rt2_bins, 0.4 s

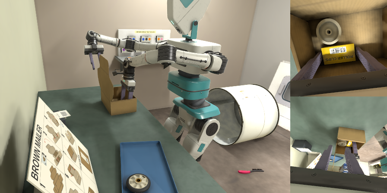R 558 -311 199, 2 71 -71, -100 3 0, 41. L 456 -54 18, 10 0 -99, -3 -100 0, 109. Base. Camera 883 1075 554, -41 -83 -37, -90 43 4

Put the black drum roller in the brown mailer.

0 128 128 128 128 128 128 174 129 128 174 128 128 128 39 128 128 128
